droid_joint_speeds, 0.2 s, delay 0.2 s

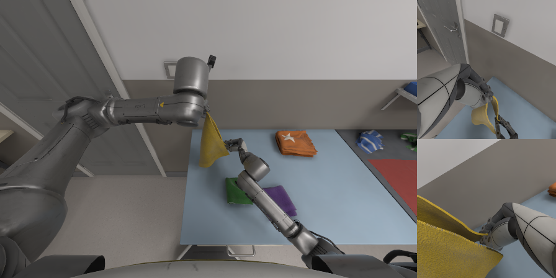R joints 5 21 -35 112 -12 -40 107, 605 -88 925, 45 76 -46, 87 -50 1, 0, tips 17 41 135, 26 54 136, 6 48 134, -12 51 131. L joints 72 36 -58 131 50 -113 166, 584 8 1167, 33 -53 -78, -54 -78 31, 0, tips 18 -48 134, 25 -57 135, 7 -56 135, -11 -51 131. Torso joints 801. Base. Head 0 48. Camera 134 -1 1498, 67 0 -75, 0 -100 0

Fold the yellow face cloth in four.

[0.37, 0.43, -0.15, 0.32, 0.68, -0.55, -0.13, 1.00, 0.000, 0.000, 0.000, 0.000, 0.000, 0.000, 0.000, 0.000, 0.000, 0.000, 0.000, 0.000, -0.04, 0.18, 0.08, 0.00, 0.16, 0.28, -0.57, 1.00, 0.000, 0.000, 0.000, 0.000, 0.000, 0.000, 0.000, 0.000, 0.000, 0.000, 0.000, 0.000, 0.000, 0.000, 0.000, 0.00, 0.00, 0.00]
